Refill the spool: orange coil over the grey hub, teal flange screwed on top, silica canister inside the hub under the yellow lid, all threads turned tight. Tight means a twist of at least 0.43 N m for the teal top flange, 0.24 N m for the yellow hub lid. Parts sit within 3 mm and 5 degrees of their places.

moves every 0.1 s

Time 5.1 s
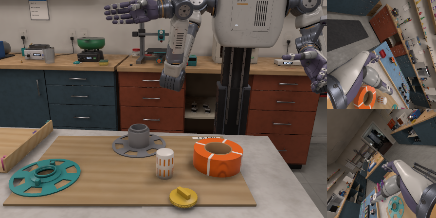C519 R464498491433511426426504567096t515488623i521606624m504606625r487607622l472604602e511567544 L600537449417509445446460574096t515512623i521394624m504394625r487393622l472396602e675568544

hold
B500496502
B500487505
B500474511
B500461516
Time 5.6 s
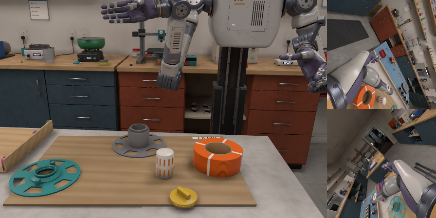C519 R460497488435510425425503566096t515488623i521606624m504606625r487607622l472604602e507567543 L597537450418509443445460573096t515512623i521394624m504394625r487393622l472396602e670568545

B500450521
B499442524
B497436527
B496434528
B495435528
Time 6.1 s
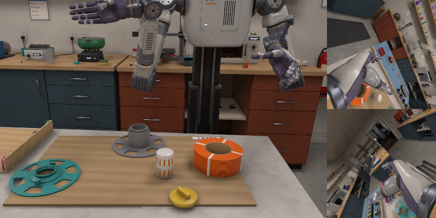C519 R437498479442511419419504559096t515488623i521606624m504606625r487607622l472604602e480567538 L577537454424509436438460568096t515512623i521394624m504394625r487393622l472396602e643568555

B494439526
B494445524
B494454520
B494466515
B496478509
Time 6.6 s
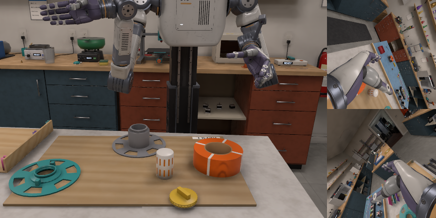C519 R419498472448511415415504552096t515488623i521606624m504606625r487607622l472604602e457567534 L561537457429509431433460563096t515512623i521394624m504394625r487393622l472396602e619568563

B499491504
hold
hold
hold
hold
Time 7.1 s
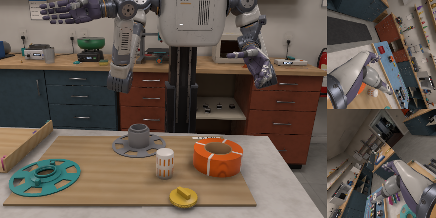C519 R420498472448511415415504552096t515488623i521606624m504606625r487607622l472604602e456567533 L562537457429509430433460563096t515512623i521394624m504394625r487393622l472396602e617568564

hold
hold
hold
hold
hold
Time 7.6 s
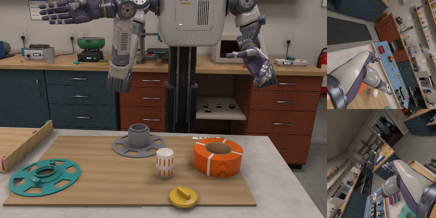C519 R420498472448511415415504552096t515488623i521606624m504606625r487607622l472604602e456567533 L561537457429509430433460563096t515512623i521394624m504394625r487393622l472396602e617568564

hold
Lt500501500i500498500
Lt500507497i500492496m500495498r500498499
Lt498514492i500486492m500487492r500491495l500495497
Lt500519488i500481487m500484489r500488492l499491494
